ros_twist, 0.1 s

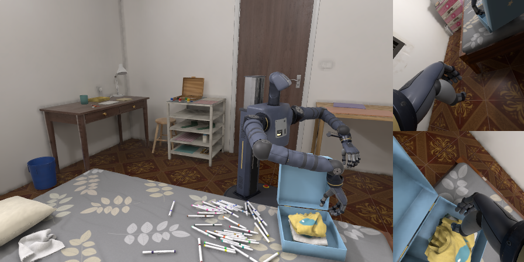R 538 -225 131, -42 -18 -89, 71 54 -44, 31, tips 15 24 124, 21 70 125, 4 70 125, -12 71 121, -27 73 109. L 431 271 177, 6 -6 -100, -77 64 -9, 34, tips 15 -23 124, 21 -71 125, 4 -72 125, -13 -72 122, -28 -74 109. Base. Camera 932 -1333 791, -75 60 -28, 62 78 0

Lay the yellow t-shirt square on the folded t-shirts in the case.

right_twist: {linear: {x: 0.007, y: -0.008, z: 0.006}, angular: {x: 0.00, y: -0.05, z: -0.09}}
right_gripper: {position: 0.032}
right_thumb: {thumb_x: 0.000, thumb_y: 0.000, thumb_z: 0.000}
right_index: {index_x: 0.000, index_y: 0.000, index_z: 0.000}
right_middle: {middle_x: 0.000, middle_y: 0.000, middle_z: 0.000}
right_ring: {ring_x: 0.000, ring_y: 0.000, ring_z: 0.000}
right_little: {little_x: 0.000, little_y: 0.000, little_z: 0.000}
left_twist: {linear: {x: 0.000, y: 0.000, z: 0.000}, angular: {x: 0.00, y: 0.00, z: 0.00}}
left_gripper: {position: 0.033}
left_thumb: {thumb_x: 0.000, thumb_y: 0.000, thumb_z: 0.000}
left_index: {index_x: 0.000, index_y: 0.000, index_z: 0.000}
left_middle: {middle_x: 0.000, middle_y: 0.000, middle_z: 0.000}
left_ring: {ring_x: 0.000, ring_y: 0.000, ring_z: 0.000}
left_little: {little_x: 0.000, little_y: 0.000, little_z: 0.000}
cmd_vel: {linear: {x: 0.000, y: 0.000}, angular: {z: 0.00}}
